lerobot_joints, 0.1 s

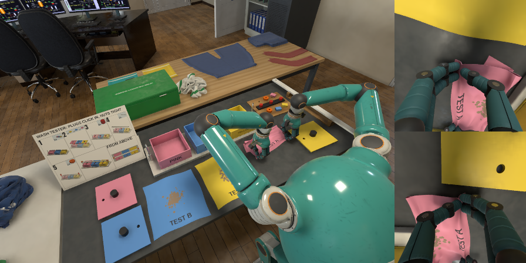R joints 109 79 -69 128 98 -88 -112, 419 -196 15, -1 0 -100, -100 -10 1, 0, tips 0 -6 141, 12 7 144, -12 8 144. L joints 143 47 -101 119 -72 66 103, 392 13 16, 0 -1 -100, 99 15 0, 1, tips 0 9 143, 12 -9 145, -12 -9 145. Torso joints 336. Base. Camera -79 500 850, 66 -24 -71, -42 -90 -9
{"right_j1.pos": 109.4, "right_j2.pos": 79.1, "right_j3.pos": -69.3, "right_j4.pos": 127.6, "right_j5.pos": 98.0, "right_j6.pos": -88.1, "right_j7.pos": -111.5, "right_grip.pos": 0, "right_thumb_x.pos": 0.0, "right_thumb_y.pos": -5.7, "right_thumb_z.pos": 141.3, "right_index_x.pos": 11.5, "right_index_y.pos": 7.4, "right_index_z.pos": 144.3, "right_middle_x.pos": -11.5, "right_middle_y.pos": 7.8, "right_middle_z.pos": 144.0, "left_j1.pos": 143.1, "left_j2.pos": 47.2, "left_j3.pos": -100.8, "left_j4.pos": 118.6, "left_j5.pos": -72.3, "left_j6.pos": 66.4, "left_j7.pos": 103.0, "left_grip.pos": 1, "left_thumb_x.pos": 0.0, "left_thumb_y.pos": 8.7, "left_thumb_z.pos": 143.0, "left_index_x.pos": 11.5, "left_index_y.pos": -9.3, "left_index_z.pos": 144.6, "left_middle_x.pos": -11.5, "left_middle_y.pos": -9.4, "left_middle_z.pos": 144.7, "t1.pos": 336.5, "forward.pos": 0.0, "left.pos": 0.0, "turn_left.pos": 0.0}

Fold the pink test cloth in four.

{"right_j1.pos": 109.3, "right_j2.pos": 79.0, "right_j3.pos": -69.4, "right_j4.pos": 127.5, "right_j5.pos": 98.0, "right_j6.pos": -88.1, "right_j7.pos": -111.5, "right_grip.pos": 8, "right_thumb_x.pos": 0.0, "right_thumb_y.pos": -14.7, "right_thumb_z.pos": 145.3, "right_index_x.pos": 11.5, "right_index_y.pos": 12.8, "right_index_z.pos": 145.9, "right_middle_x.pos": -11.5, "right_middle_y.pos": 13.7, "right_middle_z.pos": 146.0, "left_j1.pos": 143.0, "left_j2.pos": 47.2, "left_j3.pos": -100.8, "left_j4.pos": 118.6, "left_j5.pos": -72.3, "left_j6.pos": 66.4, "left_j7.pos": 102.9, "left_grip.pos": 4, "left_thumb_x.pos": 0.0, "left_thumb_y.pos": 11.7, "left_thumb_z.pos": 144.0, "left_index_x.pos": 11.5, "left_index_y.pos": -11.3, "left_index_z.pos": 145.6, "left_middle_x.pos": -11.5, "left_middle_y.pos": -11.4, "left_middle_z.pos": 145.7, "t1.pos": 336.4, "forward.pos": 0.0, "left.pos": 0.0, "turn_left.pos": 0.0}
